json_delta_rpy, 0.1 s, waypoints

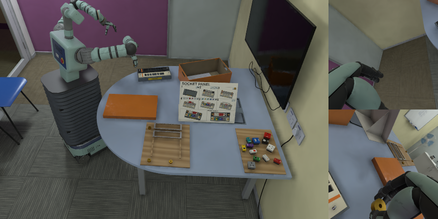R 468 -241 167, 0 0 -100, -26 -97 0, 16, tips 12 22 104, 20 50 106, 5 52 105. L 462 103 331, 0 0 -100, -100 0 0, 81, tips 13 10 103, 18 -89 104, 3 -89 105. Base. Camera -561 -1839 1419, 47 56 -68, 77 -64 2

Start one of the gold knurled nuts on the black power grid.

{"right": {"position": {"x": -1.4, "y": -1.5, "z": 0.4}, "rotation": {"roll": 0.1, "pitch": -0.1, "yaw": 0.0}, "grip": 0.02, "thumb": {"thumb_x": 2.7, "thumb_y": 18.8, "thumb_z": -5.8}, "index": {"index_x": -1.6, "index_y": -9.9, "index_z": -3.5}, "middle": {"middle_x": 0.0, "middle_y": -7.8, "middle_z": -3.5}}, "left": {"position": {"x": -1.6, "y": -1.8, "z": 0.9}, "rotation": {"roll": 0.0, "pitch": -0.1, "yaw": 0.0}}, "base": {"forward": 8.4, "left": 5.2, "turn_left": -0.2}}
